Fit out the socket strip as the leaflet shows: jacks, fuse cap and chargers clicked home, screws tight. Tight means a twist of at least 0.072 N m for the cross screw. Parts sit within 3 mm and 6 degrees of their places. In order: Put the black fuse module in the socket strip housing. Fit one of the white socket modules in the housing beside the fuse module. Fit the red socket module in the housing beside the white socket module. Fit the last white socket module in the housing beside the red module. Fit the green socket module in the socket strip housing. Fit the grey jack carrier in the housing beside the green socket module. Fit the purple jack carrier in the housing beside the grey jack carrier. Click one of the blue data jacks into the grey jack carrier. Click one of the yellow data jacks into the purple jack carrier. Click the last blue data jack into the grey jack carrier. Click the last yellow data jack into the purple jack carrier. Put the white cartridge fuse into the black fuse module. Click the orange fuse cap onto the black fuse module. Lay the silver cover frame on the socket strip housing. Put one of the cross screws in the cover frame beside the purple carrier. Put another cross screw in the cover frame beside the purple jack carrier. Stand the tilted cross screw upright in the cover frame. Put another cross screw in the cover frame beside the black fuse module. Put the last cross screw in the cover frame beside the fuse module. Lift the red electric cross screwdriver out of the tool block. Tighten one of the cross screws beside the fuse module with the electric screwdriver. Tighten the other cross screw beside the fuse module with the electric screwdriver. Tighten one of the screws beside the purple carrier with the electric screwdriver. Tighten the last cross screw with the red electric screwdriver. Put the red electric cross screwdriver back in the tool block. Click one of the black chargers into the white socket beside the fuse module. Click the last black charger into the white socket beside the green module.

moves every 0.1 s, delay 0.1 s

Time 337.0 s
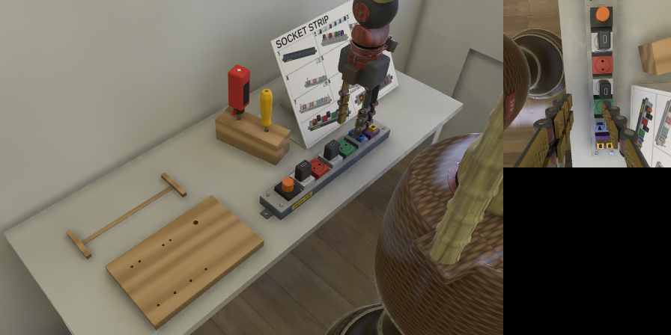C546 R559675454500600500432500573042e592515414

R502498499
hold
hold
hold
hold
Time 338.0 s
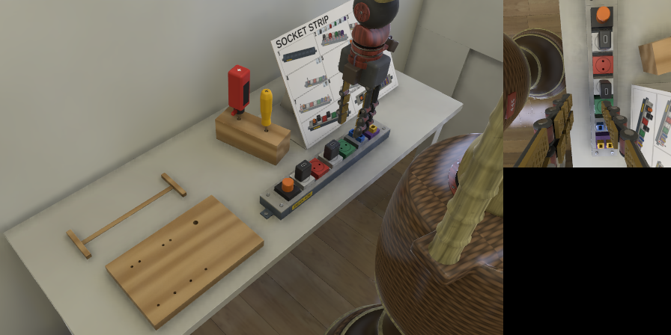C546 R559675453500600500432500573042e592515413

done
